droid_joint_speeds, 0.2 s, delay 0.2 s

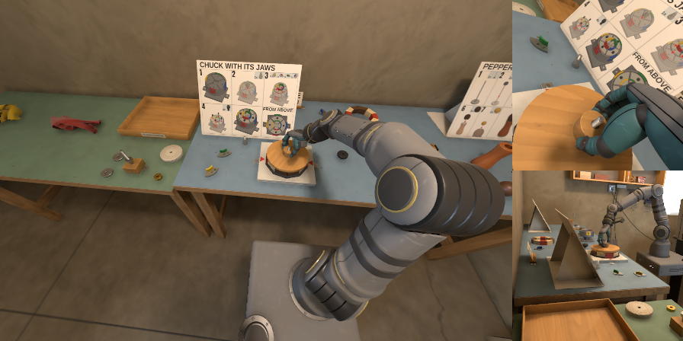R joints 42 12 42 112 33 37 -50, 483 80 929, -12 18 -98, 87 50 -1, 32, tips 14 16 104, 18 60 105, 3 61 105. Torso joints 467. Base. Camera 13 165 1430, 59 5 -81, 8 -100 0

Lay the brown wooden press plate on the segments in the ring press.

[0.00, 0.00, 0.00, 0.00, 0.00, 0.00, 0.00, 0.55, -0.010, -0.138, 0.035, 0.004, 0.097, 0.025, -0.006, 0.053, 0.011, 0.000, 0.000, 0.000, 0.00]
